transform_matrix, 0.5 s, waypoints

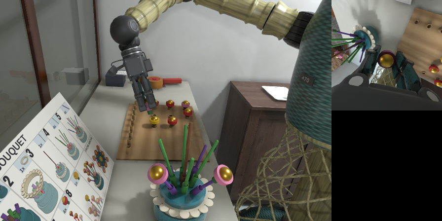R 700 -51 1010, -28 36 -89, -19 -93 -31, 40. Base. Camera 778 611 1324, -18 -87 -45, -98 17 6
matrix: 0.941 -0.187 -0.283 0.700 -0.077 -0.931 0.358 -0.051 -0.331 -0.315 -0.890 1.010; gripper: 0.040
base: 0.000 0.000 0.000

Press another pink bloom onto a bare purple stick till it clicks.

matrix: 0.921 -0.207 -0.330 0.715 -0.050 -0.902 0.428 0.071 -0.386 -0.378 -0.841 1.020; gripper: 0.030
